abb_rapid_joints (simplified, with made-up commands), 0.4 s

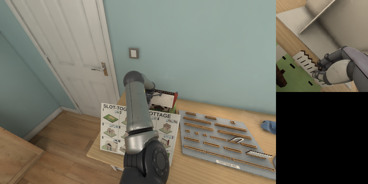R joints -47 126 110 77 -148 87 -12, 121 -525 67, 1 5 -100, 3 100 5, 0, tips 12 33 105, 20 45 105, 5 45 105, -8 36 47. Torso joints 757. Base. Head -75 40. Camera 72 -85 640, 20 -74 -64, -96 -27 0
MoveAbsJ [-47.2,125.6,110.3,77.3,-147.8,87.3,-11.6], v10, fine, tool0;
g_MoveTo 0.0;
Set_thumb [12.1,33.2,104.6];
Set_index [19.5,44.9,105.1];
Set_middle [4.5,45.2,105.3];
Set_ring [-8.1,35.7,46.8];
Set_torso [757.0];
Set_base [0.0,0.0,0.0];
Set_head [-74.5,40.0];

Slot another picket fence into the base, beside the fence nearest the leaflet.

MoveAbsJ [-47.9,124.5,111.6,76.8,-147.9,86.2,-11.4], v30, fine, tool0;
Set_thumb [13.8,46.4,100.0];
Set_index [17.9,37.3,102.0];
Set_middle [4.7,39.2,101.8];
Set_ring [-8.1,35.2,47.2];
Set_base [-0.1,0.0,0.0];
Set_head [-74.4,40.0];
